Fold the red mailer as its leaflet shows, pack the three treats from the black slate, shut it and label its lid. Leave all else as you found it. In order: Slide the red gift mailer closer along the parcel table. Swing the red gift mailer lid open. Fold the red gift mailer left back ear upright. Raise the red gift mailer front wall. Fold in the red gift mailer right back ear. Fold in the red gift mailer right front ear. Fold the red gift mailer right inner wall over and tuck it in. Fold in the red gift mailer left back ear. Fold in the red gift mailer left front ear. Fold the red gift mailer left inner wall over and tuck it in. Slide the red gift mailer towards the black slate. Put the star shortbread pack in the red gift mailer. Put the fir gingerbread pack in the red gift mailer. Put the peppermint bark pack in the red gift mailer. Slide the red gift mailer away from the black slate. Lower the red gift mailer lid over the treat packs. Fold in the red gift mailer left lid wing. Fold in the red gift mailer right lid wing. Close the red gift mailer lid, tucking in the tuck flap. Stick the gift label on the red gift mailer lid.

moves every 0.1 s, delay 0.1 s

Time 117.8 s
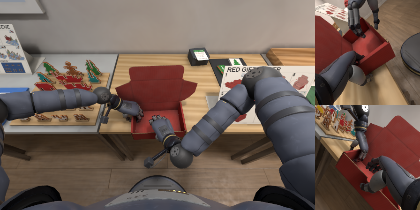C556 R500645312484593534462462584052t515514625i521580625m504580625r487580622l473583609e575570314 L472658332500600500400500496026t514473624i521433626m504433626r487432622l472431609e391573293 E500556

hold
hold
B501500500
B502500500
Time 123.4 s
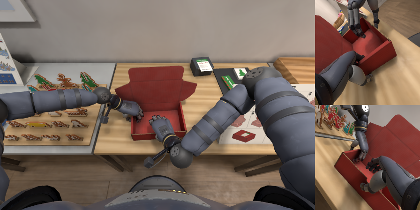C556 R500645312484593534462462584051t515514624i521580625m504580625r487580622l473583609e575570314 L472658332500600500400500496026t514473624i521433626m504433626r487432622l472431609e391573293 E500555

B502500500
B504500500
B506500500
B507500500
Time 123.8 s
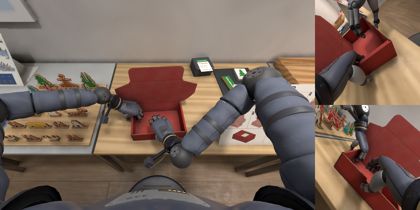C556 R500645312484593534462462584052t515513624i521580625m504580625r487580622l473583609e575570314 L472658333500600500400500496026t514473624i521433626m504433626r487432622l472431609e391573293 E500556

Rt500501500 B508500500
B509500500
B510500500
B510500500
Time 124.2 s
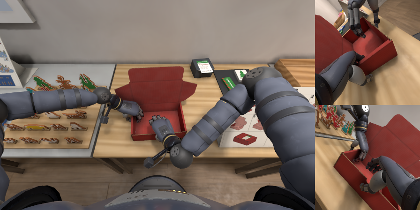C556 R500645312484593534462462584053t515512624i521580625m504580625r487580622l473583609e575570314 L472658333500600500400500496026t514473624i521433626m504433626r487432622l472431609e391573293 E500556

B511500500
Rt500502500 B510500500
B510500501
B509500501
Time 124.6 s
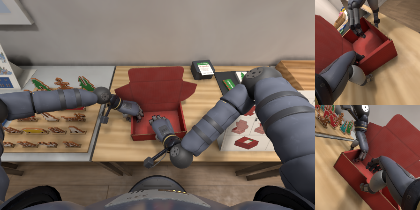C556 R500645312484593534462462584053t515513624i521580625m504580625r487580622l473583609e575570314 L472658332500600500400500496026t514473624i521433626m504433626r487432622l472431609e391573293 E500556

B508500500
B507500500
B506500500
B504500500
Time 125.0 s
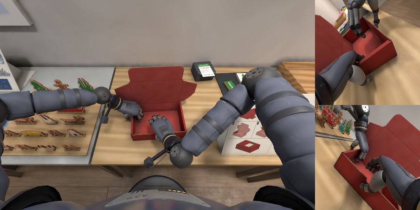C556 R500645312484593534462462584052t515513624i521580625m504580625r487580622l473583609e576570314 L472658332500600500400500496026t514473624i521433626m504433626r487432622l472431609e391573293 E500556

hold
hold
B501500500
B503500500
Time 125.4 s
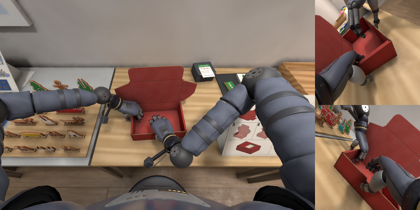C556 R500645312484593534462462584051t515514624i521580625m504580625r487580622l473583609e575570314 L472658332500600500400500496026t514473624i521433626m504433626r487432622l472431609e391573293 E500555

Rt500499500 B505500500
B506500500
B507500500
B508500500
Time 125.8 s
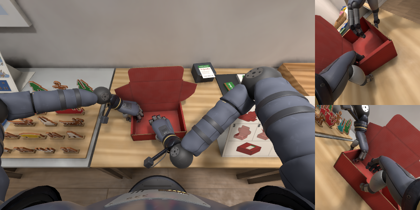C556 R500645312484593534462462584052t515513624i521580625m504580625r487580622l473583609e575570314 L472658332500600500400500496026t514473624i521433626m504433626r487432622l472431609e391573293 E500556

B509500500
Rt499501500 B510500500
B511500500
B511500500
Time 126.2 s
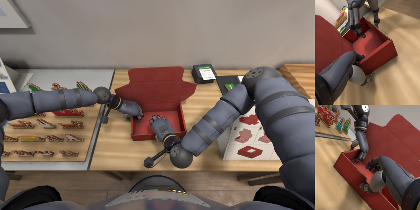C556 R500645312484593534462462584053t515512624i521580625m504580625r487580622l473583609e575570314 L472658333500600500400500496026t514473624i521433626m504433626r487432622l472431609e391573293 E500556

B510500500
Rt500502500 B509500500
B509500500
B508500501
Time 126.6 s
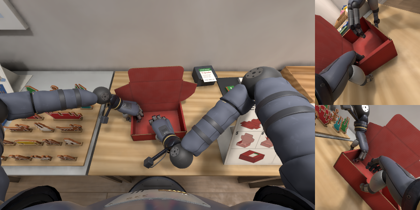C556 R500645312484593534462462584053t515513624i521580625m504580625r487580622l473583609e575570314 L472658332500600500400500496026t514473624i521433626m504433626r487432622l472431609e391573293 E500555

B507500501
B505500500
B503500500
Rt499501500 B502500500
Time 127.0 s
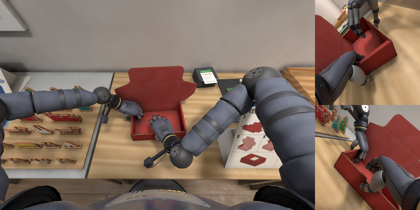C556 R500645312484593534462462584052t515513624i521580625m504580625r487580622l473583609e576570314 L472658332500600500400500496026t514473624i521433626m504433626r487432622l472431609e391573293 E500555

hold
B501500500
B503500500
Rt501500500 B505500500
